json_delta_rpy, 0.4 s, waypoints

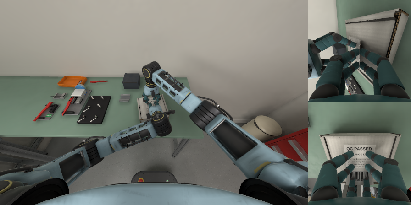R 538 17 926, -3 2 -100, 19 -98 -3, 26, tips 18 -21 132, 19 21 131, -19 21 131, -19 -21 131. L 476 6 932, 77 16 -62, -60 -13 -79, 0, tips 19 6 131, 19 -6 131, -19 -6 130, -19 5 130. Base. Head 0 52. Camera 130 1 1434, 61 0 -79, 0 -100 0

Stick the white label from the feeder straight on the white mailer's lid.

{"right": {"position": {"x": -8.4, "y": -2.1, "z": -13.4}, "rotation": {"roll": 0.2, "pitch": 0.2, "yaw": 0.0}, "grip": 0.24, "thumb": {"thumb_x": 0.0, "thumb_y": 0.5, "thumb_z": -0.4}, "index": {"index_x": 0.0, "index_y": -0.5, "index_z": 0.3}, "middle": {"middle_x": 0.0, "middle_y": 0.1, "middle_z": 0.0}, "ring": {"ring_x": 0.0, "ring_y": -0.5, "ring_z": 0.2}}, "left": {"position": {"x": -0.5, "y": -0.2, "z": 0.3}, "rotation": {"roll": 0.1, "pitch": -0.1, "yaw": 0.0}, "thumb": {"thumb_x": 0.0, "thumb_y": -8.7, "thumb_z": -4.2}, "index": {"index_x": 0.0, "index_y": 15.7, "index_z": -8.0}, "middle": {"middle_x": 0.0, "middle_y": 13.6, "middle_z": -7.2}, "ring": {"ring_x": 0.0, "ring_y": -13.4, "ring_z": -6.8}}, "base": {"forward": 0.0, "left": 0.1, "turn_left": 0.0}, "head": {"pan": -0.1, "tilt": 0.0}}
